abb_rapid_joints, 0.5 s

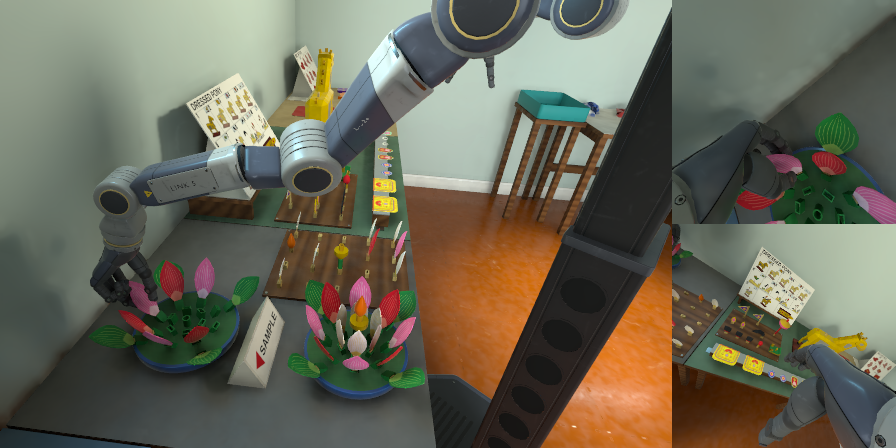R joints 0 105 98 110 -74 -103 -133, 362 -400 401, 0 0 -100, 91 42 0, 96, tips 15 -12 123, 21 106 124, 4 106 125, -13 107 122, -28 104 102. L joints 26 46 36 33 -25 -59 -8, 497 511 76, -32 -22 -92, -73 -57 38, 20, tips 15 -30 125, 24 -64 125, 6 -64 125, -10 -40 66, -22 -39 60. Torso joints 707. Base. Camera -132 666 604, 57 -63 -53, -72 -69 5
T_ROB_R: MoveAbsJ [-0.1,104.9,98.5,110.3,-74.1,-102.8,-132.9], vmax, fine, tool0;
T_ROB_R: g_MoveTo 96.0;
T_ROB_R: Set_thumb [15.0,-12.0,123.1];
T_ROB_R: Set_index [21.1,105.7,124.2];
T_ROB_R: Set_middle [4.0,106.3,125.3];
T_ROB_R: Set_ring [-12.5,106.7,121.6];
T_ROB_R: Set_little [-28.1,104.4,102.2];
T_ROB_L: MoveAbsJ [25.9,45.6,35.9,32.8,-25.1,-59.4,-8.0], vmax, fine, tool0;
T_ROB_L: g_MoveTo 19.6;
T_ROB_L: Set_thumb [14.6,-29.6,124.5];
T_ROB_L: Set_index [23.6,-64.1,125.1];
T_ROB_L: Set_middle [6.4,-64.3,125.5];
T_ROB_L: Set_ring [-9.6,-40.4,65.6];
T_ROB_L: Set_little [-21.6,-39.2,59.6];
Set_torso [706.8];
Set_base [0.0,0.0,0.0];

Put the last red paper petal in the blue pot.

T_ROB_R: MoveAbsJ [0.0,104.9,98.5,110.3,-74.2,-102.8,-132.9], vmax, fine, tool0;
T_ROB_R: Set_thumb [14.9,-12.0,123.1];
T_ROB_L: MoveAbsJ [23.2,47.8,35.2,41.4,-24.6,-68.8,-8.6], vmax, fine, tool0;
T_ROB_L: g_MoveTo 19.5;
T_ROB_L: Set_thumb [14.5,-29.7,124.5];
T_ROB_L: Set_index [23.6,-64.2,125.0];
T_ROB_L: Set_middle [5.9,-64.2,125.4];
T_ROB_L: Set_ring [-9.6,-40.0,65.6];
T_ROB_L: Set_little [-21.5,-39.2,59.7];
